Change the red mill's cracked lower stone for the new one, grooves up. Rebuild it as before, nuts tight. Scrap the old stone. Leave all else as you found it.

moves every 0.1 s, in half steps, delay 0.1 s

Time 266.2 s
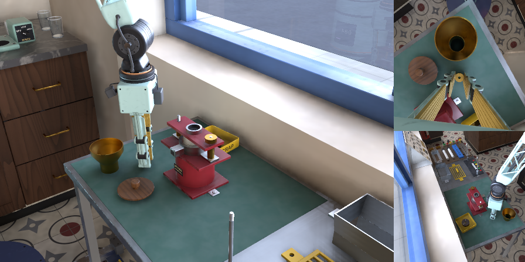C529 R461658500500600500506500600027e414467507

R503428499499432502500
R503424499499424502500
R504424500499424502500
R505424498500426500500
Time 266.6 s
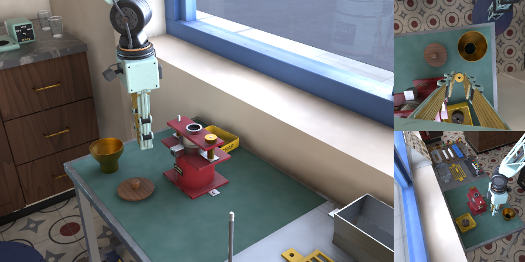C529 R462643500500600500458500591027e404458508

R507424499500426500500
R510424499501424503500
R512424500501424503500
R514424499499424502500
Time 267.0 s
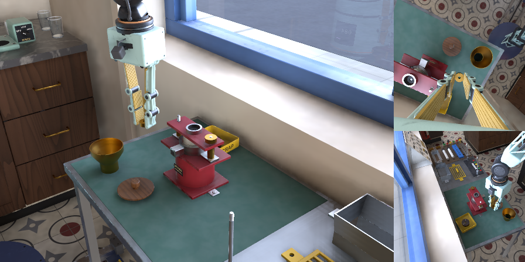C529 R464626500500600500416500554027e393449510

R517424498500424500500
R522426498500424500500
R525430496500426500500
R532432495500426500500
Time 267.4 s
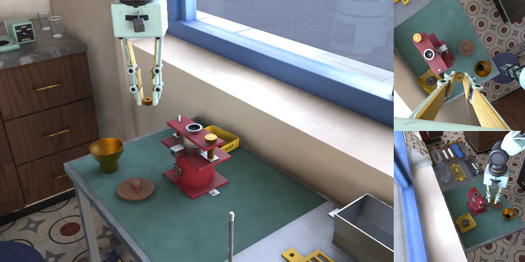C529 R467610499500600500400500500027e385443511

R541440495500424500500
R554460493500428500500
R558484493500432500500
R557518492500430500500
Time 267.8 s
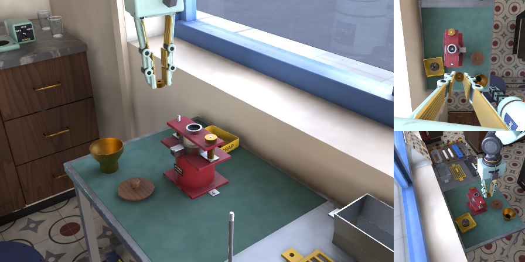C529 R477599498500600500414500449027e383442511

R549548495501428498500
R534568496499426497500
R520574497499428497500
R510566499500448496500
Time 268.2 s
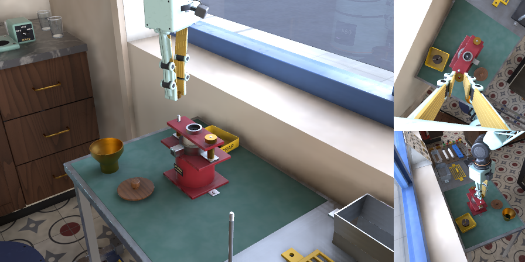C529 R486609497498600500453499412027e394450510

R503554499499470497500
R498536499
R500524500
R500514500501500498500
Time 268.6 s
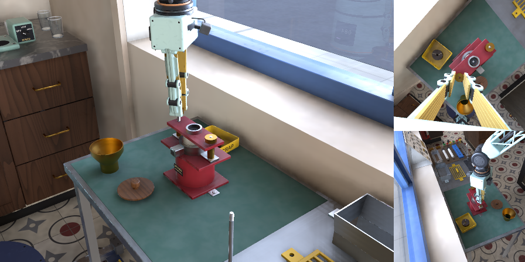C529 R486619497500600500471500404027e400454509

hold
hold
hold
R500500500499500502500
